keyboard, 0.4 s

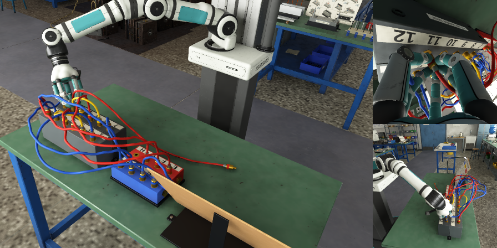R -390 653 1038, 32 82 -48, 31 -57 -76, 12, tips 0 -22 143, 13 -5 146, 8 7 145, -4 9 145, -13 2 145. Base. Camera 798, 4 57 82, 100 -6 0

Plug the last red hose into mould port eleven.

> f8 s1 z6 thumb 0 5 -4 index -7 3 -10 middle -4 -6 -10 ring 5 -7 -10 little 8 1 -10
